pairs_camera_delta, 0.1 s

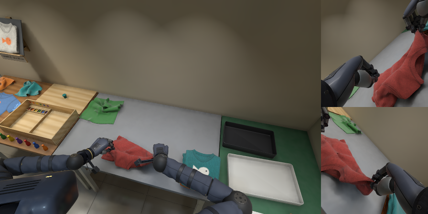R -16 266 991, 1 59 81, -6 -81 59, 0, tips 16 43 123, 21 57 126, 4 53 125, -13 48 122, -28 50 109. L -270 231 1029, 29 33 90, -50 85 -15, 0, tips 12 -43 123, 22 -49 125, 4 -51 126, -13 -51 121, -27 -53 109. Base. Camera 1020, -2 -69 -72

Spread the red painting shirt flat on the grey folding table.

R: position x=-11 y=-4 z=+4 rotation rx=+0.4 ry=-1.1 rz=-0.7 thumb thumb_x=+1 thumb_y=+16 thumb_z=-6 index index_x=-1 index_y=-15 index_z=-6 middle middle_x=+0 middle_y=-4 middle_z=-3 ring ring_x=+0 ring_y=+0 ring_z=+0 little little_x=+0 little_y=+0 little_z=+0 | L: position x=-13 y=+0 z=+0 rotation rx=-0.3 ry=-1.1 rz=-1.0 thumb thumb_x=+1 thumb_y=-2 thumb_z=-1 index index_x=+0 index_y=-1 index_z=+0 middle middle_x=+0 middle_y=+1 middle_z=+0 ring ring_x=+0 ring_y=+0 ring_z=+0 little little_x=+0 little_y=+0 little_z=+0 | base forward=+0 left=+0 turn_left=-1.1
